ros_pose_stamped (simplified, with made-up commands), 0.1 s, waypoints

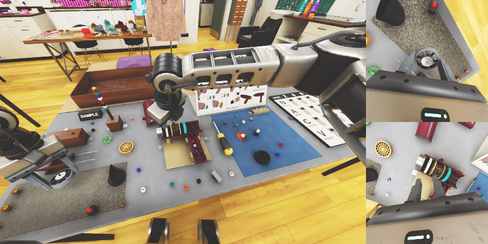R 413 64 142, 26 13 -96, 80 -59 14, 28. L 242 372 75, -19 -11 -98, -77 63 8, 57. Base. Head 1 47. Camera 120 2 457, 68 2 -73, 2 -100 0
right_pose: {position: {x: 0.4127, y: 0.0636, z: 0.1421}, orientation: {x: 0.879, y: 0.453, z: 0.147, w: 0.004}}
right_gripper: {position: 0.0280}
left_pose: {position: {x: 0.2416, y: 0.3716, z: 0.0750}, orientation: {x: 0.431, y: -0.896, z: 0.008, w: 0.107}}
left_gripper: {position: 0.0570}
base: {forward: 0.0000, left: 0.0000, turn_left: 0.000}
head: {pan: 0.024, tilt: 0.820}

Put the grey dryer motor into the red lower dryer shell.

right_pose: {position: {x: 0.3861, y: 0.0739, z: 0.1572}, orientation: {x: 0.761, y: 0.607, z: 0.228, w: 0.040}}
left_pose: {position: {x: 0.2819, y: 0.2992, z: 0.0946}, orientation: {x: 0.378, y: -0.906, z: 0.026, w: 0.187}}
left_gripper: {position: 0.0511}
base: {forward: 0.0002, left: 0.0002, turn_left: 0.000}
head: {pan: 0.023, tilt: 0.817}
